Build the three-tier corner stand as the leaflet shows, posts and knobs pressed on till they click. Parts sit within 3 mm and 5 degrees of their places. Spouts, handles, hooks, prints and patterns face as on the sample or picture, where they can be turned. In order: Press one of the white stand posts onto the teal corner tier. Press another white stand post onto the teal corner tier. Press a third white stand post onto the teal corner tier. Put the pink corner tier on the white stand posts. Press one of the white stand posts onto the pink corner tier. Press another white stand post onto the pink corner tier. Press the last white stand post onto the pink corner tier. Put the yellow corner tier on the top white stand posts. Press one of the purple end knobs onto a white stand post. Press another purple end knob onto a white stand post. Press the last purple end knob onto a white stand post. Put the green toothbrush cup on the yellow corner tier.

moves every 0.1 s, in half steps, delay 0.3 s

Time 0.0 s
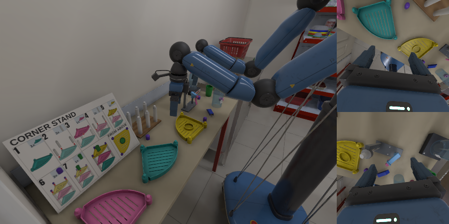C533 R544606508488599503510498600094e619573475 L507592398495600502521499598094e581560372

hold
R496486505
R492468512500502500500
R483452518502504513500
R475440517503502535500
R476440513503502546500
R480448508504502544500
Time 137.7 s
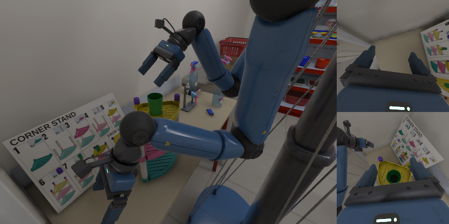C533 R482547378434564461441489580094e569573414 L457604303456586476452500588093e555582336

hold
hold
hold
hold
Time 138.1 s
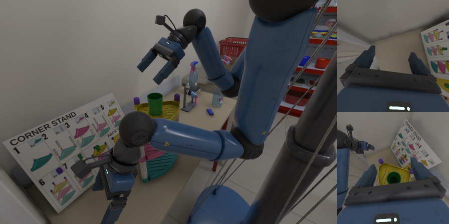C533 R482547378433563460442489580094e569572414 L457604303456587476452500588093e555582336

hold
hold
hold
hold
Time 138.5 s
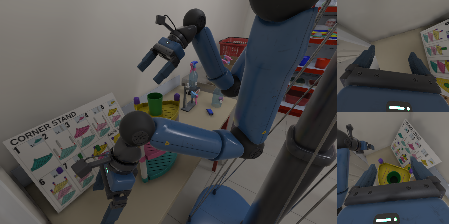C533 R482547378433563460442489580094e569572414 L457604303456587476452500588093e555582336

hold
hold
hold
hold
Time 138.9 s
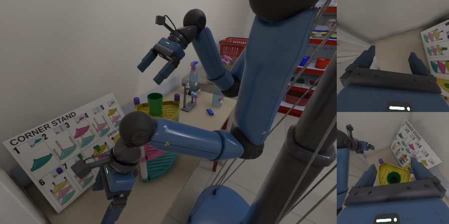C533 R482547378433563460442489580094e569572414 L457604303456587476452500588093e555582336

hold
hold
hold
hold
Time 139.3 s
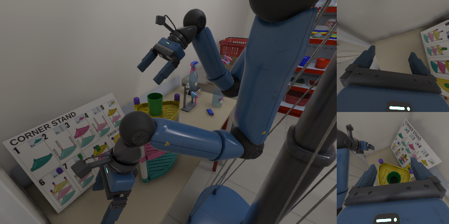C533 R482547378433563460442489580094e569572414 L457604303456587476452500588093e555582336

done
